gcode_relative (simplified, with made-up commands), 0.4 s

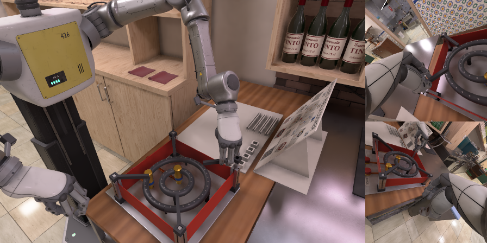R 487 -322 221, 0 0 -100, 85 53 0, 32, tips 15 27 134, 26 76 135, 7 75 135, -11 43 71. L 729 50 165, 2 -1 -100, -57 82 -2, 5, tips 17 -39 134, 25 -61 136, 7 -60 134, -11 -47 60. Base. Camera 895 -445 676, -43 69 -58, 86 50 -5

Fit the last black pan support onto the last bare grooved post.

T1 G91 G1 X0.0 Y0.0 Z0.0 A0.0 B0.0 C0.0 S32.9
T2 G91 G1 X-0.3 Y1.0 Z-3.2 A-0.3 B0.4 C-0.5 S0.0
